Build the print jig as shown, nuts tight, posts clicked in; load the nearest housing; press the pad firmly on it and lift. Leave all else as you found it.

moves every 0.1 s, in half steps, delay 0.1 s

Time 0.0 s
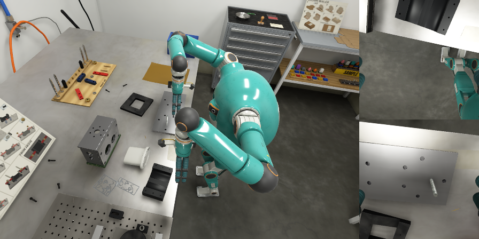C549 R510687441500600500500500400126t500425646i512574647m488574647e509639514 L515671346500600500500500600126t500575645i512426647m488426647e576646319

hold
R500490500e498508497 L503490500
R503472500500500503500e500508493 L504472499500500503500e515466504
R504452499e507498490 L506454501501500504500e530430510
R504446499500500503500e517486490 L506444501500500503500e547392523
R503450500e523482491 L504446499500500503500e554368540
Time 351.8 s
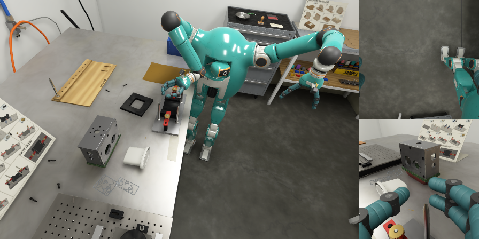C549 R495678448425518437436501577023t500479646i512520646m488520647e498608497 L652657424500600500407500536126t500575645i512426647m488426647e691608488

R405510520500508497500
R398510520500508497500e438496543
R397510521502510499500
R399510522503510498500
R398510520503510498500e419522562
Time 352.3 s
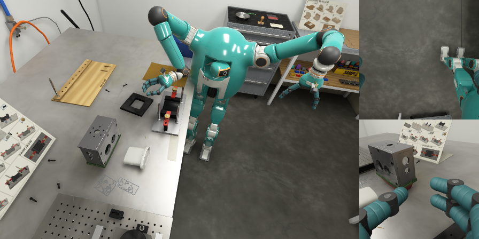C549 R468681453420520444443501582026t500478646i512521646m488521647e482607507 L652657424500600500407500535126t500575645i512426647m488426647e691608488

R398508520502510499500e406540574
R397510521500510500500e408552580
R398510520500510500500e420554581
R398512520502510499500e432556583
R398510520500508500500e441554585
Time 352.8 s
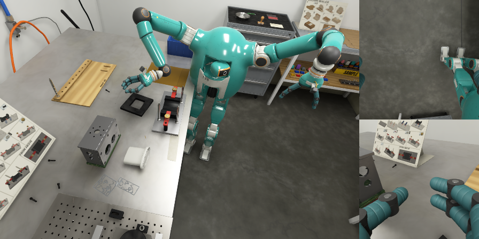C549 R440684460415522452451500587026t500478646i512521646m488521647e459618527 L652657424500600500407500536126t500575645i512426647m488426647e691608488

R398506520500508500500e457548576
R398510520500510500500
R397508521498510501500e488508538
R400510519500508500500e500490517
R400508519500510500500e505484504
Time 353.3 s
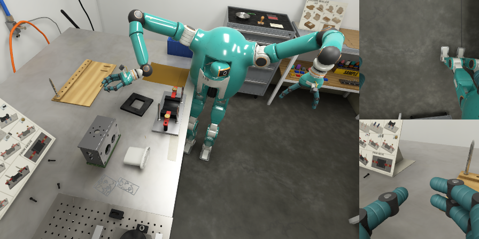C549 R412687466411522460459500591026t500478646i512521646m488521647e449627545 L652657424500600500407500536126t500575645i512426647m488426647e691608488

R399510522500510500500e505490496
R398510520500510503500e500500497
R398510520501510502500e496512495
R398510520500510500500
R398508520498510501500
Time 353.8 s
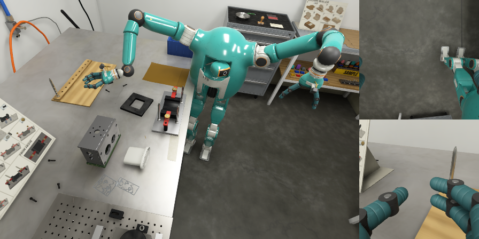C549 R383689472407521469468499595026t500478646i512521646m488521647e450627544 L652657424500600500407500535126t500575645i512426647m488426647e691608488

R401510521500510503500e489538498
R400512519500508503500e486550498
R398512520500508503500e486556495
R400510519500510503500e489562485
R405514520500510503500
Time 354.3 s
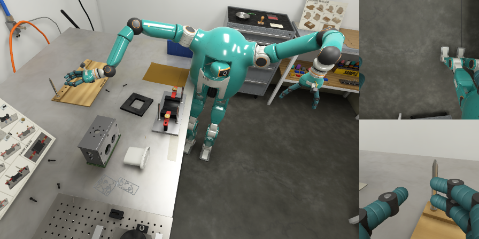C549 R355692478404519477477498597026t500478646i512521646m488521647e447638543 L652657424500600500407500536126t500575645i512426647m488426647e691608488

R433526514
R465540506500502500500
R488530501
hold
hold
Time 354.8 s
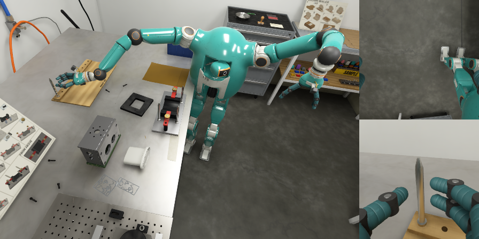C549 R342698481403518481481498598026t500478646i512521646m488521647e446650536 L652657424500600500407500536126t500575645i512426647m488426647e691608488

R500500500
hold
R499502498
R489502498
R478502497
R472504496
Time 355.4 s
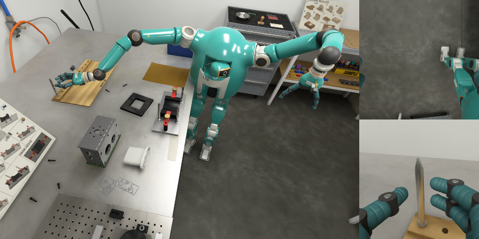C549 R341698481403518481480498598026t500478646i512521646m488521647e446651535 L652657424500600500407500536126t500575645i512426647m488426647e691608488

R474504495
R474504495
R476504495
hold
hold
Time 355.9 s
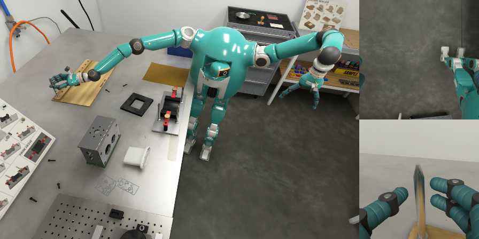C549 R334699479403518481480498598026t500478646i512521646m488521647e449661529 L652657424500600500407500536126t500575645i512426647m488426647e691608488

hold
R500500500
hold
hold
Rt500505500i500496500m500495500
Rt500506500
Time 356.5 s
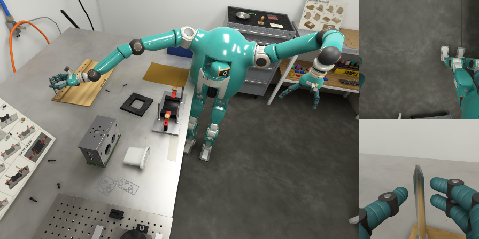C549 R334699479403518481480498598026t500478646i512521646m488521647e449662528 L652657424500600500407500536126t500575645i512426647m488426647e691608488

Rt500506500i500495500m500495500
Rt500506500i500495500m500494500
Rt500506500i500495500m500495500
Rt500506500i500495500m500494500
Rt500501499i500495500m500499499
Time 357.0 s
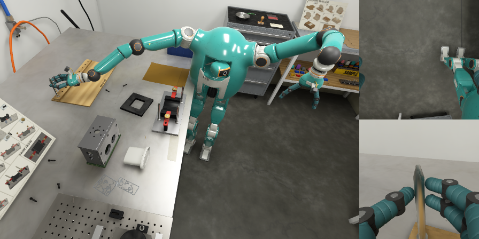C549 R334699479403518481480498598010t500487646i512514646m488514647e449662528 L652657424500600500407500536126t500575645i512426647m488426647e691608488

Rt500504498i500498499m500497498
Rt500508496i500496498m500494497
Rt500512495i500494497m500492497
Rt500512495i500493497m500491497
hold
